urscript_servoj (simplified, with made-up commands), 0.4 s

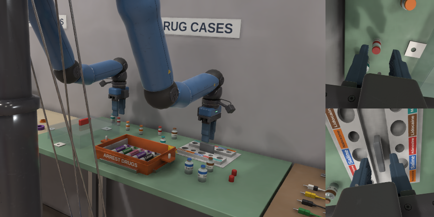R joints -1 18 81 0 -98 -91, 545 -208 66, 0 0 -100, 100 3 0, 32. L joints 8 21 75 0 -96 -93, 562 284 66, 1 0 -100, -100 -10 -1, 36. Torso joints 752. Base. Camera -490 -747 449, 78 58 -23, 60 -80 5
right: servoj([-0.0168, 0.3059, 1.4060, 0.0009, -1.7071, -1.5861])
right: rq_move(168)
left: servoj([0.1415, 0.3689, 1.3111, -0.0003, -1.6718, -1.6145])
left: rq_move(157)
set_torso([0.752])
set_base([0.000, 0.000, 0.0000])

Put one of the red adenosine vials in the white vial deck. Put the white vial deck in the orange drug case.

right: servoj([-0.0171, 0.3055, 1.3111, 0.0010, -1.6118, -1.5863])
left: servoj([0.1465, 0.3917, 1.1707, -0.0002, -1.5536, -1.6193])
set_base([0.000, 0.000, 0.0002])
